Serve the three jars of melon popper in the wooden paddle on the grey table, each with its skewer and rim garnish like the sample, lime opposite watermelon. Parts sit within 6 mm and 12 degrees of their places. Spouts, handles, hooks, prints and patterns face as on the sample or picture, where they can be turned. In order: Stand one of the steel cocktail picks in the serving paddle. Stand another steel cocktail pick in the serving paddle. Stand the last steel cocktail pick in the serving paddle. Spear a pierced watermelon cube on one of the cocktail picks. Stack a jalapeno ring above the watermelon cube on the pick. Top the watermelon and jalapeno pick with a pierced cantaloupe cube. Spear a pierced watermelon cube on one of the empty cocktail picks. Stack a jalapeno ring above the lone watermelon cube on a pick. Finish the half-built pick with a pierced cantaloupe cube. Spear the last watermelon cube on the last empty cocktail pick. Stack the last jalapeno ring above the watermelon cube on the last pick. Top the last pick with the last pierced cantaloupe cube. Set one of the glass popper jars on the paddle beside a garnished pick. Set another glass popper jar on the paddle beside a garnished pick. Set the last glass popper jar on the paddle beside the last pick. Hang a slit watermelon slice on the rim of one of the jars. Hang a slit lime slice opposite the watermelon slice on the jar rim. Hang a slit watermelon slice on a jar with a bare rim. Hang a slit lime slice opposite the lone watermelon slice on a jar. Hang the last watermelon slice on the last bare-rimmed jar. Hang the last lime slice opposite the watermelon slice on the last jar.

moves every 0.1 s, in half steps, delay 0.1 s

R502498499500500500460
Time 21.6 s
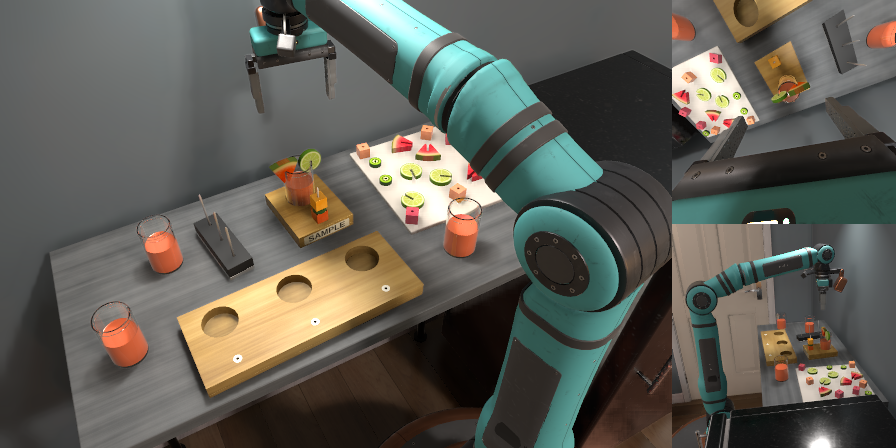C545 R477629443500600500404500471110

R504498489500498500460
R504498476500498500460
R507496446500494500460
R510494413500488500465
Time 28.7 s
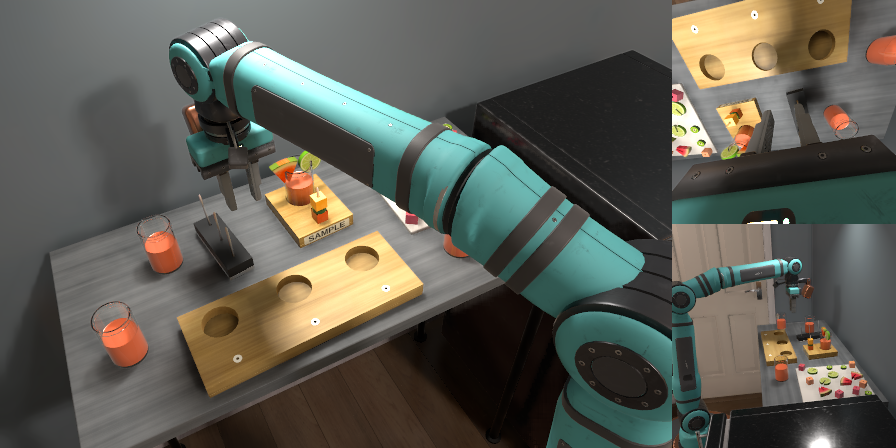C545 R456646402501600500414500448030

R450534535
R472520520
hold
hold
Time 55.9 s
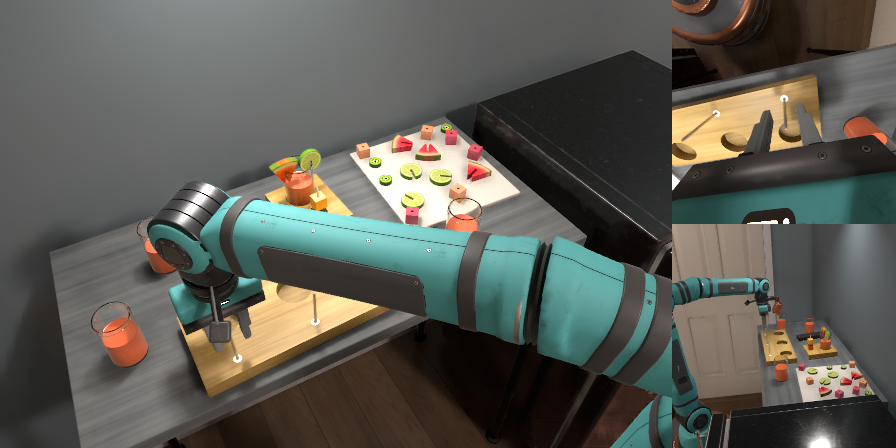C545 R454671356499600502412500452033

R502406499500508500500
R506416504500508500500
R521442517499508498500
R540468537498510501500
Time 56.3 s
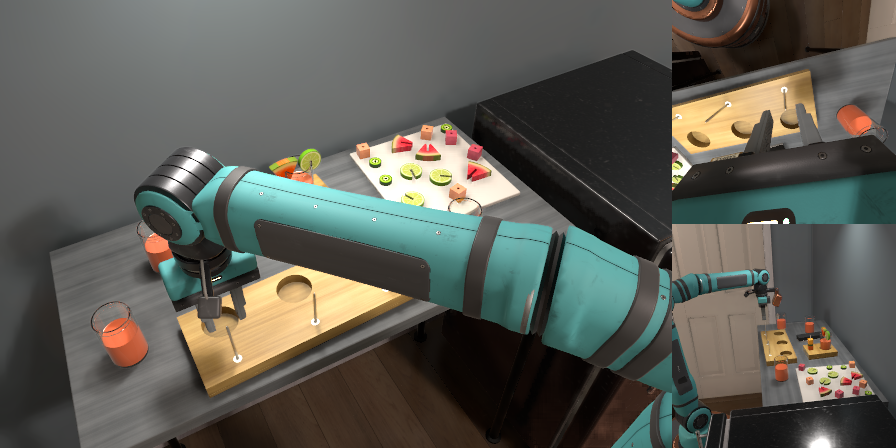C545 R454658356499600502411500455033

R567494566498516501500
R591512590500520500500
R609526608500526500500
R617532615499530498500
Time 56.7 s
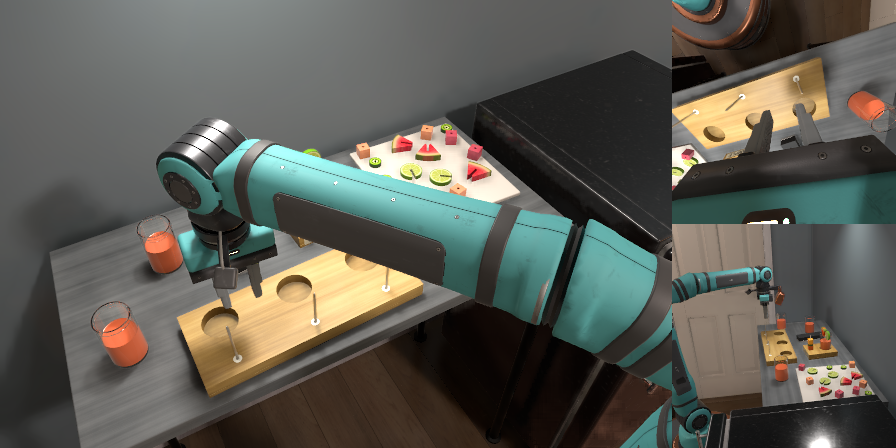C545 R462655364499600501408500461033

R621538620499532498500
R622540621499534498500
R623542623500534500500
R623542623500534500500
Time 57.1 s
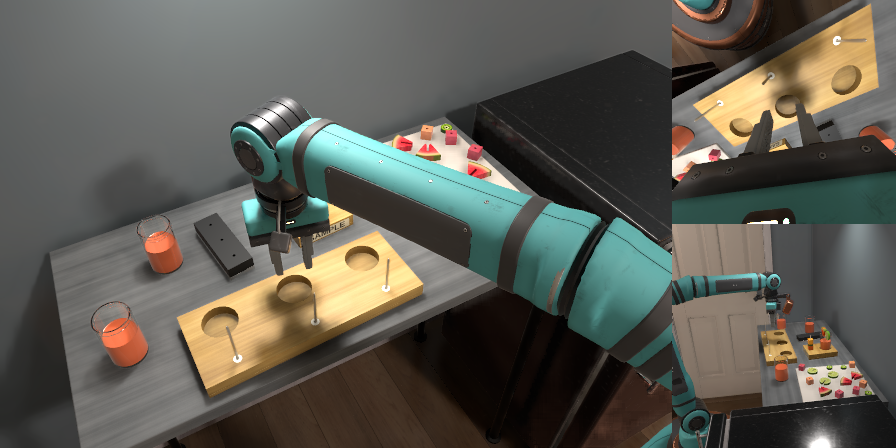C545 R479661382500600500403500476033

R623542623502534499500
R623542623501534497500
R623542623501534497500
R623542623499532498500
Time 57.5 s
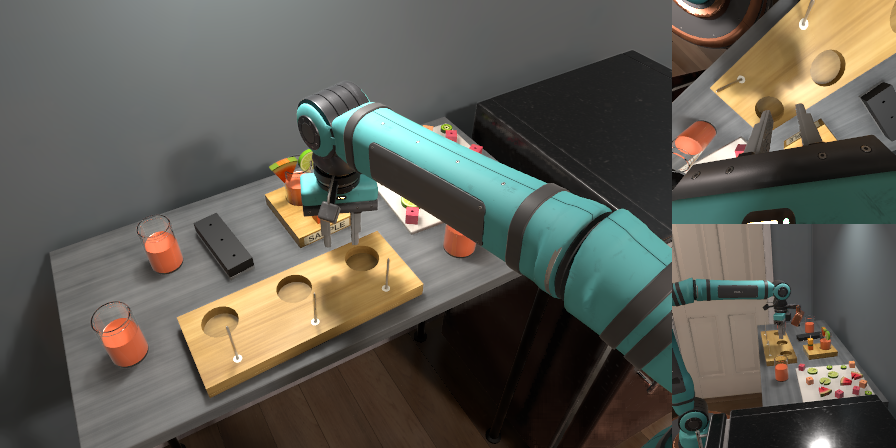C545 R496667400499600500400499494033

R621540620500528500500
R618540617502526499500
R605534605502520499500
R591530590501516497500
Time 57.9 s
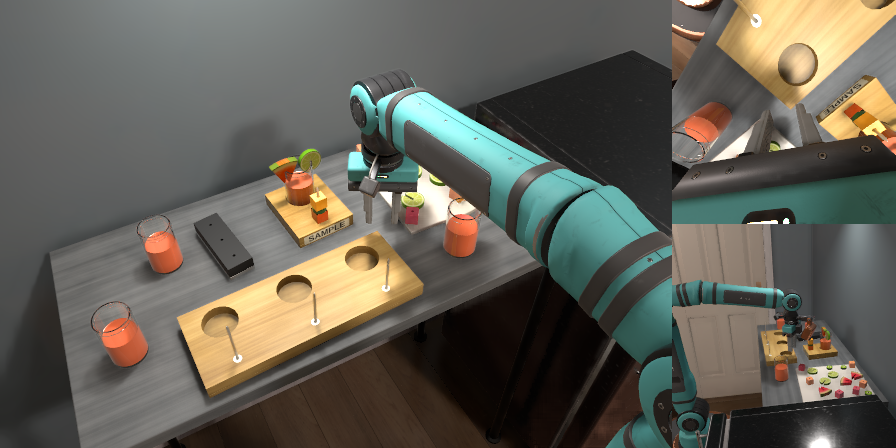C545 R514673419499600499400499509033

R570522569501512497500
R550516549
R531510527502504499500
R515504513
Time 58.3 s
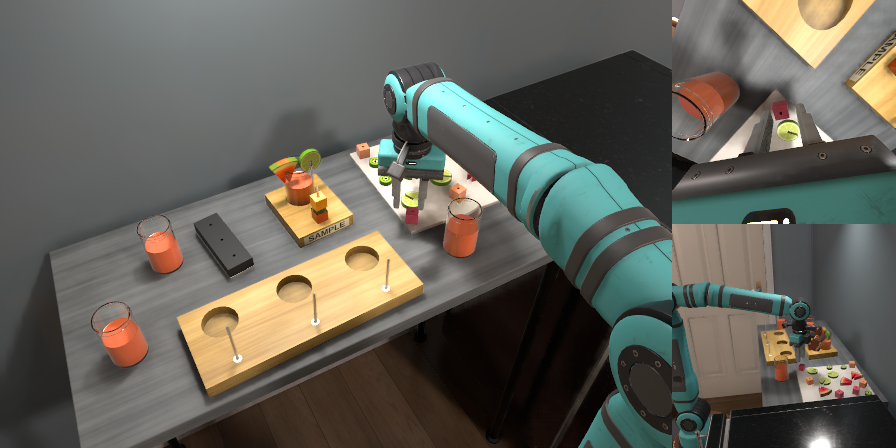C545 R526678431500600499401500517033

hold
hold
hold
hold
hold
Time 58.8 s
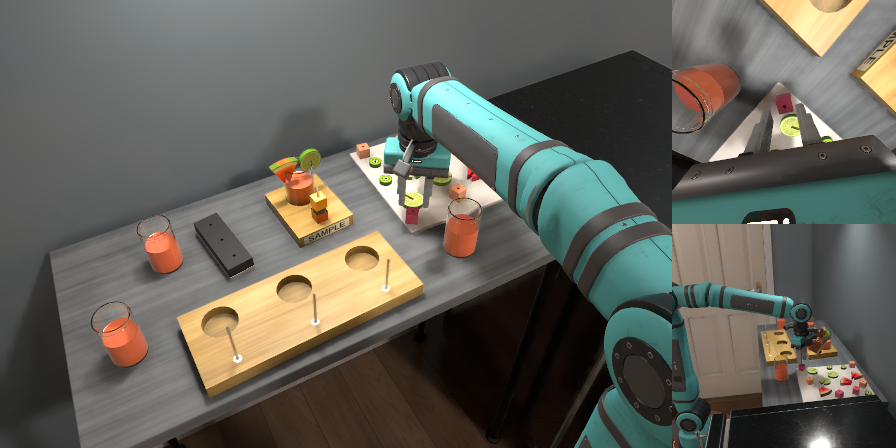C545 R528678433500600500402500517033

R499498498
R497498499
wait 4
R501508497500504500500
R501520497500506500500
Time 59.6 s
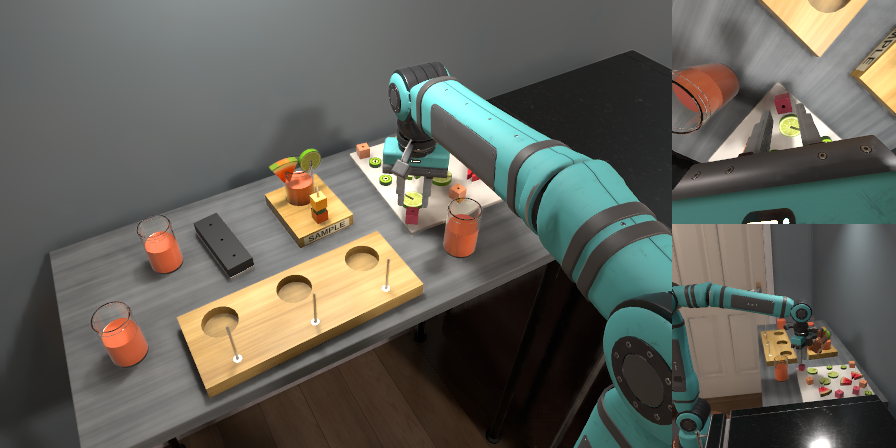C545 R527678433500600500402500517033

R501532497500506500500
R499536498
R499534498500504500500
R499528498
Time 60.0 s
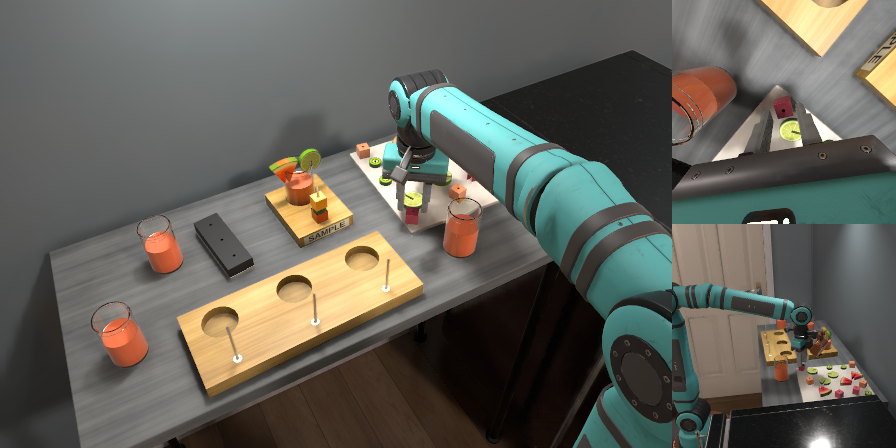C545 R527682433500600500402500520033

R501520497
hold
hold
hold
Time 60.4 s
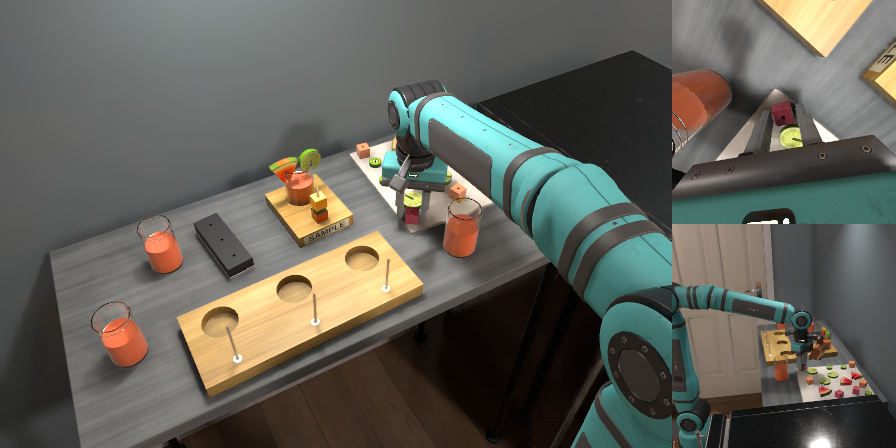C545 R527686433500600500402500521033

hold
R500498500500500500487
hold
hold
hold
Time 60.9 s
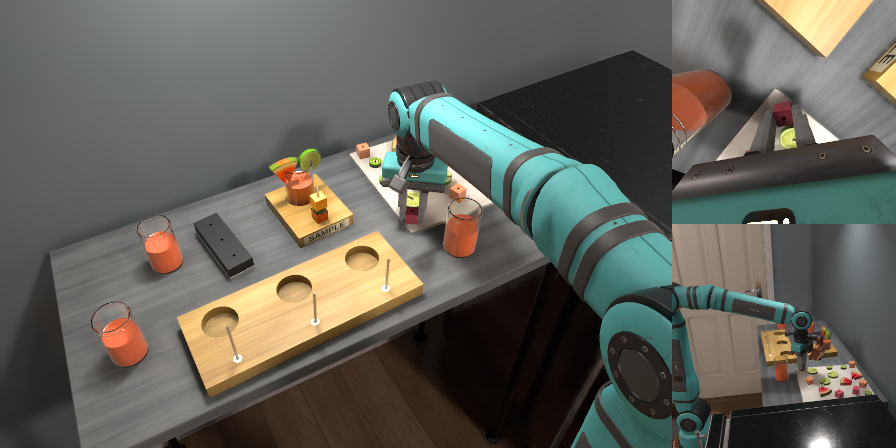C545 R527686433500600500402500521022

R501488497
R501474497
R496456491500498500500
R485442483500496500500
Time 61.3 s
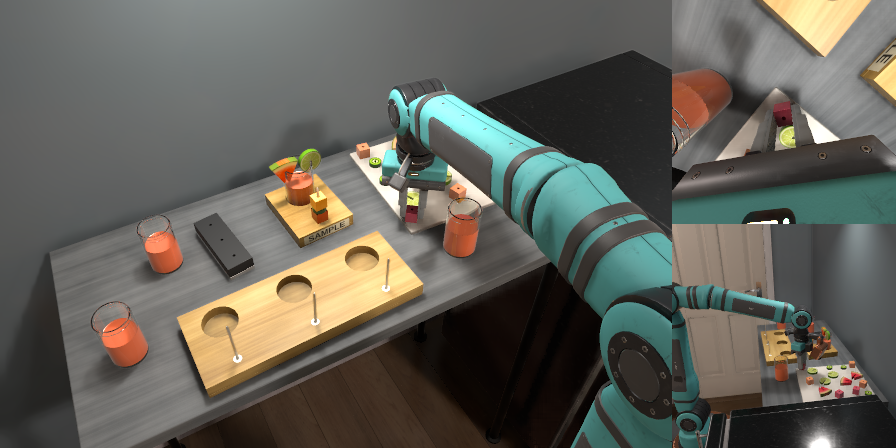C545 R527685433500600500402500521022

R464436462500492500500
R436434435500486500500
R411436410500478500500
R392442390500472500500
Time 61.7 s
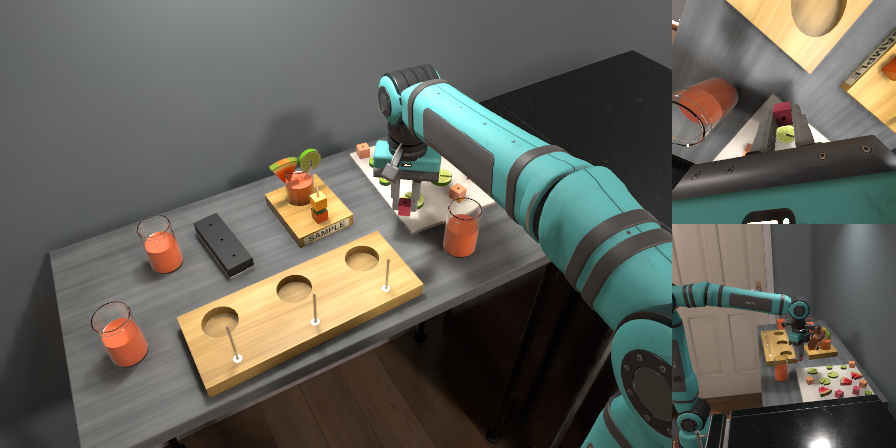C545 R521676427500600500401500517022

R382450381501468502500
R378456374501464502500
R376458373501462502500
R375460371498460501500
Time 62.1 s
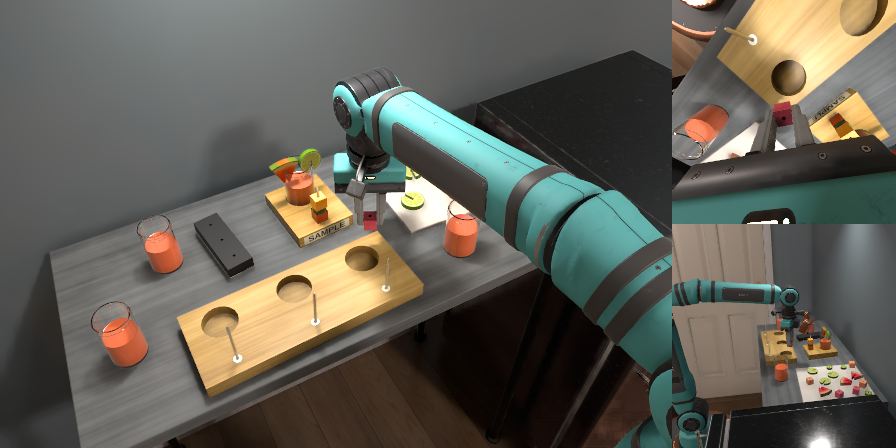C545 R504668410500600501400500500022

R375460371498460501500
R375460371498460501500
R375460371498460501500
R375458371498460501500
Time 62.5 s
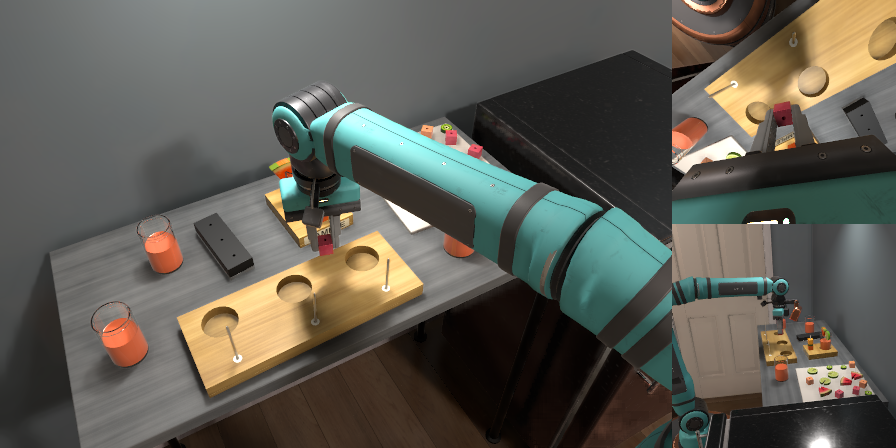C545 R486663391501600501402501480022

R376460373499462503500
R376460375499466503500
R384462382499470503500
R397466396498476501500
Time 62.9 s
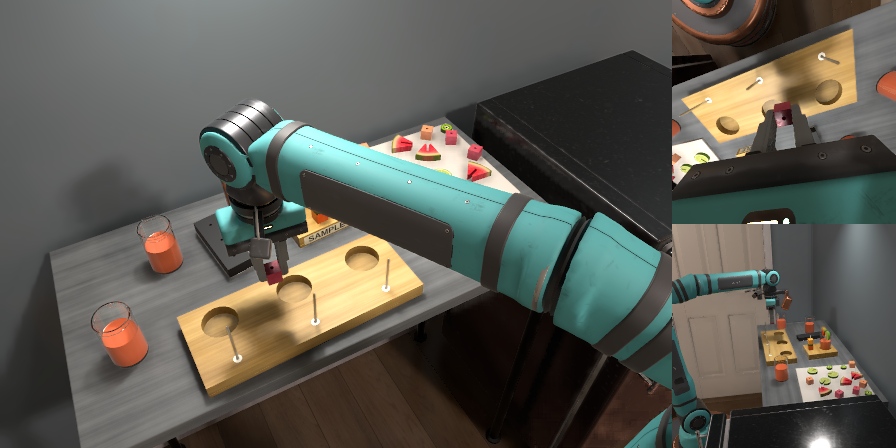C545 R467657373501600501408501461022

R418474415498482501500
R439480436498488501500
R462486456
hold
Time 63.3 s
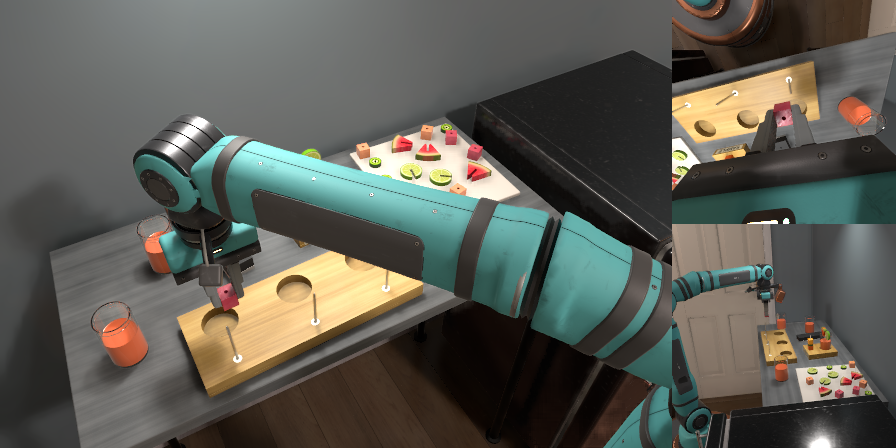C545 R455653360501600501412501453022

R492496488
hold
hold
hold
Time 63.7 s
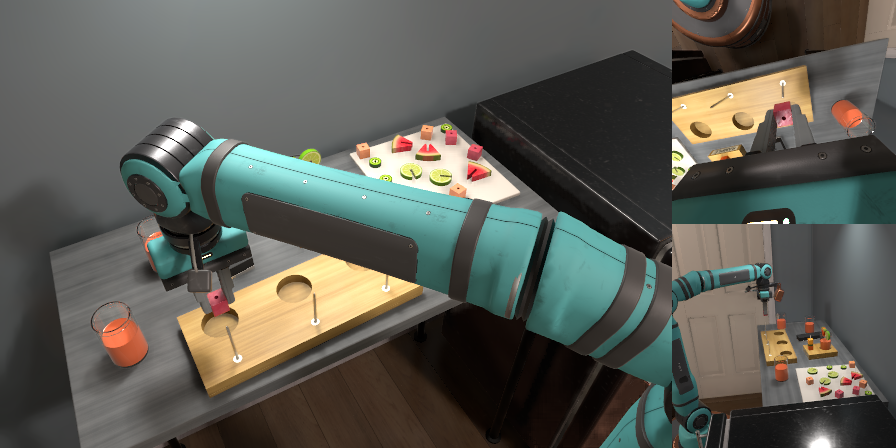C545 R453652358500600500412500452022

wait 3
R504496498
hold
hold
R507512497500496500500
R508526494500492500500
R507542492500490500500
R506546493
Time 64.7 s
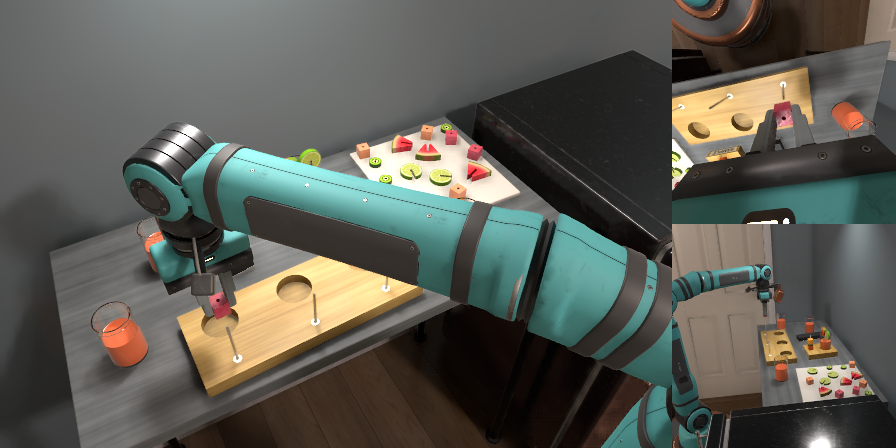C545 R453655358500600500413500450022

R505546496
R504540498
R504534498498498501500
R504528498
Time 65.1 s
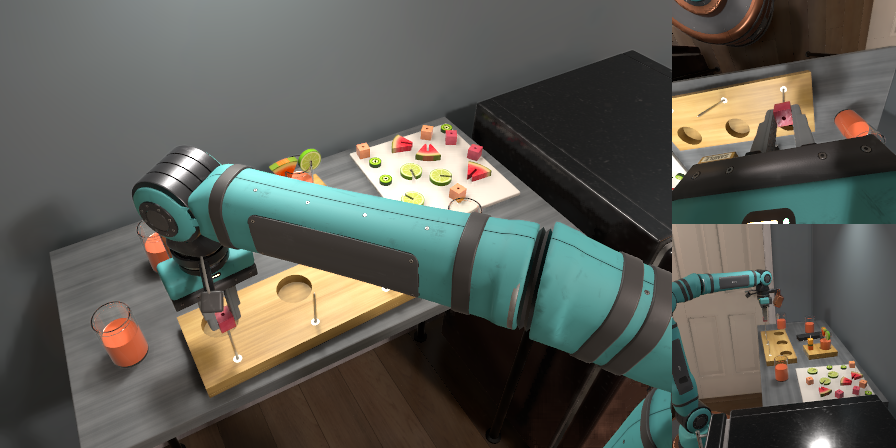C545 R453662357500600500415500448022

R502520499
R502510499500500500500
hold
hold
